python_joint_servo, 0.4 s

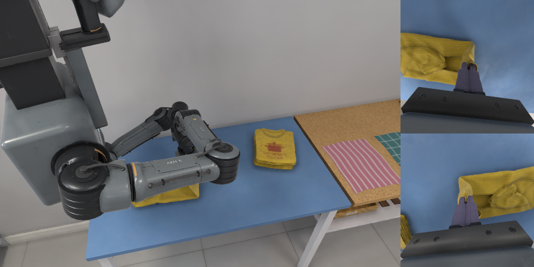R joints 77 5 -102 95 -78 -15 104, 371 31 960, 2 0 -100, -97 23 -2, 4. L joints -1 -10 1 114 -26 -114 -80, 405 180 960, 1 0 -100, 97 -23 1, 4. Torso joints 549. Base. Camera 133 -695 1895, 27 68 -68, 91 -41 -4
right.servo_j([1.349, 0.085, -1.787, 1.663, -1.361, -0.262, 1.808])
right.gripper.move(0.004)
left.servo_j([-0.021, -0.176, 0.016, 1.990, -0.454, -1.991, -1.404])
left.gripper.move(0.004)
torso.move(0.549)
base.move(0.000, 0.000, 0.000)

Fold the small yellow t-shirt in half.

right.servo_j([1.488, -0.033, -1.955, 1.835, -1.255, -0.233, 2.082])
right.gripper.move(0.000)
left.servo_j([-0.216, -0.161, 0.012, 2.201, -0.408, -1.944, -1.469])
left.gripper.move(0.003)
